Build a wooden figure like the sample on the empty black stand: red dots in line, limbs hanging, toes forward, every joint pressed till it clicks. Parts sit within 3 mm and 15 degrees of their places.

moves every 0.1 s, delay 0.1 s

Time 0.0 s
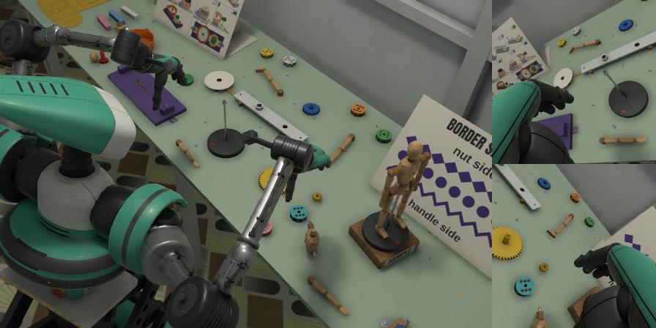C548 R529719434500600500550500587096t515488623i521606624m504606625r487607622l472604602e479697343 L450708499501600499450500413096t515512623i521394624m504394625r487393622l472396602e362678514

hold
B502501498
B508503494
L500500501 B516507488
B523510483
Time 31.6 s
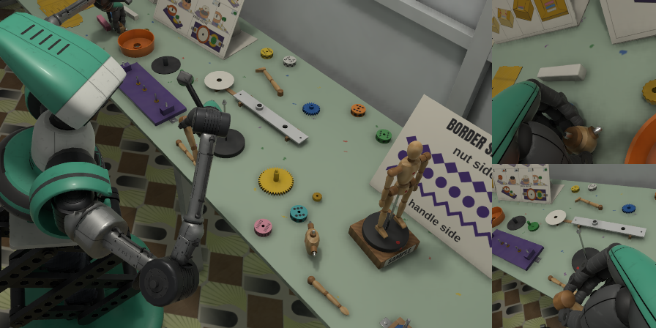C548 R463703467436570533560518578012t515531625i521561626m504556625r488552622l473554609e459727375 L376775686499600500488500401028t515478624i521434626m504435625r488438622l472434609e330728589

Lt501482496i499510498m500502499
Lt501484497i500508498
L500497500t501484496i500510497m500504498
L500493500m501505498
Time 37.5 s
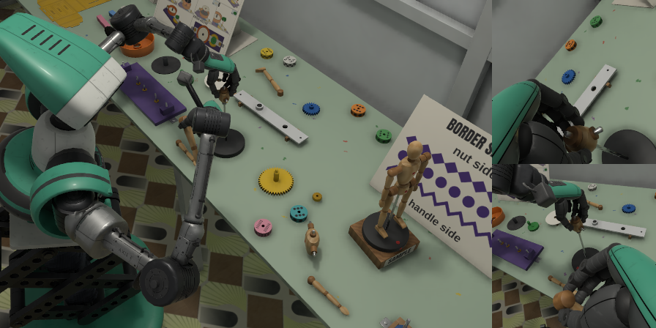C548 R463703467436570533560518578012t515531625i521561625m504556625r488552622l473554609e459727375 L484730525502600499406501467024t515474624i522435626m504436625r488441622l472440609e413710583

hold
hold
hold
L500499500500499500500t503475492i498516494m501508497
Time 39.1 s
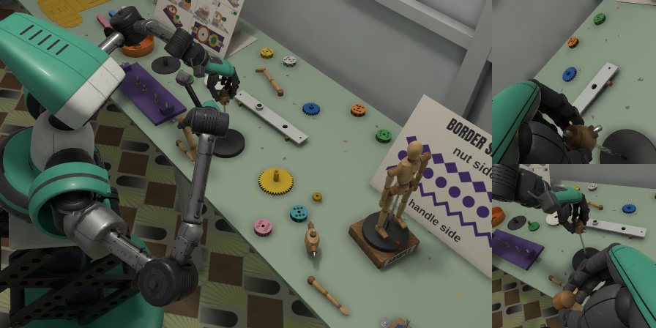C548 R462703467436570533560518578012t515531625i521561625m504556625r488552622l473554609e459727375 L484733526504600499407503464022t516473624i521435626m504436625r488444622l472442609e413711584

L501507500m501513495
L501502500
L500497500
L500496500
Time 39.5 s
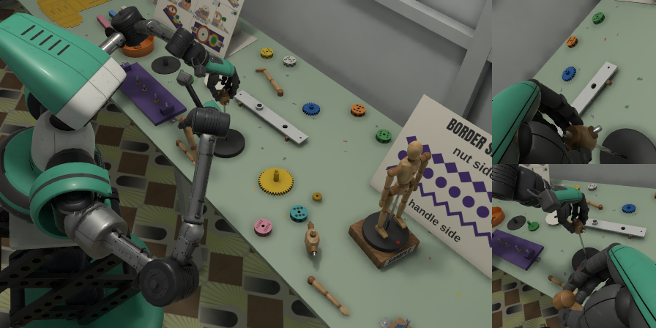C548 R463703467436570533560518578012t515531625i521561626m504556625r487552621l473554609e459727375 L484732526502600499407502464023t516473624i520435626m504436625r488444622l472442609e413711583

Lt503464485i500523492m501512496
L500496500t504462484
Lt504461483i499524491m501513495
hold
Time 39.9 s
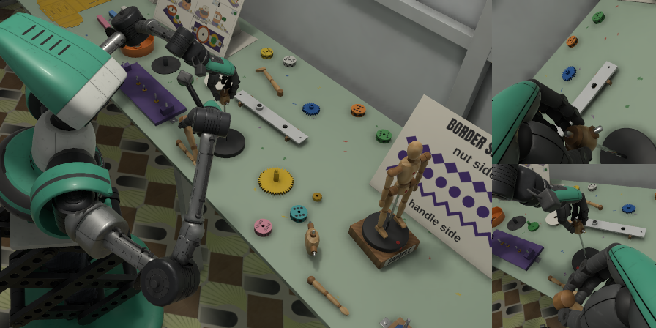C548 R463703467436570533560518578012t515531625i521561626m504556625r487552621l473554609e459727375 L484732526502600499407501464022t516473624i522435626m504436626r488444622l472442609e413711583

Li498525490
Lt503470489i499519493m500510496
Lt501489498i501507499m500504499
L499498500t500501500i501500500m501500500r500499500l500499500
L499499499t500501500i500499500m501499500r500498500l500498500
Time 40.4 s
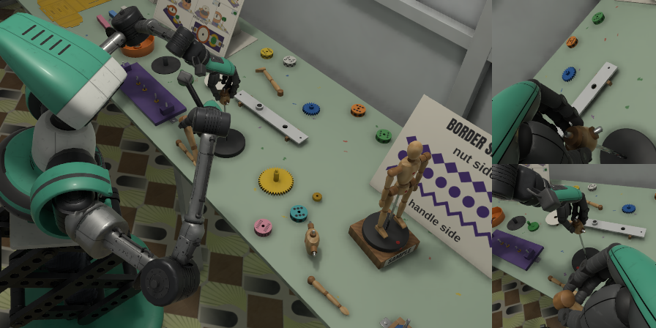C548 R463703467436570533560518578012t515531625i521561626m504556625r487552621l473554609e459727375 L484732526502600499407502464024t516474625i521434627m503435627r488444622l472442609e413711583

Lt500501499i500498499m500498499r500497500l500497500
L500497499t500502499i500498499m500498499r500497500l500497500
L500491500t500504499i500494499m500495499r500493500l500493500
L500481501t500508500i500491499m500491499r500485500l500487500
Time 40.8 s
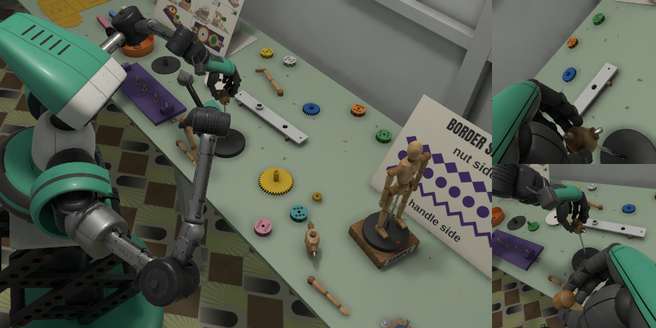C548 R463703467436570533560518578012t515531625i521561626m504556625r487552621l473554609e459727375 L484730525502600499407502464029t516476624i521432626m504432626r488440622l472438609e413711583

Rt500521493i499486495 L502472504t499511501i500488500m500487500r500481500l500484500
L507467512500501500500t499509501i500491500m500490500l500487500e499486496
L514467522500502500500r500491500l501491500e498487498
L523473535500503500500l500494500e498494500
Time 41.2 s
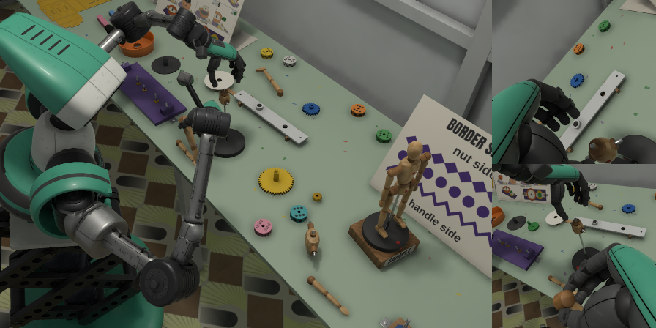C548 R463703467436570533560518578012t515531625i521561626m504556625r487552621l473554609e459727375 L486719529502600499406501465053t515487625i521419626m504419625r488421622l472420610e414706581

L530484544500504500500e499500501
L534498548500504500500e500504502
L534512547501504500500
L533527544501504500500
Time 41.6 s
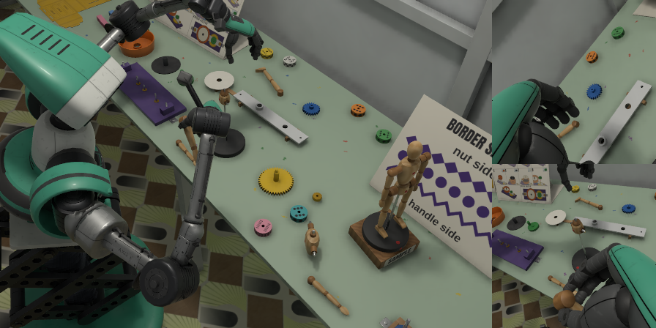C548 R463703467436570533560518578012t515531625i521561626m504556625r487552621l473554609e459727375 L499714547500600498405500470055t515488625i521418625m504418625r488418622l472416610e413705581

L532538540501504499500
L530545537500504499500
L528549535500504499500
L526550534501504499500e505519501
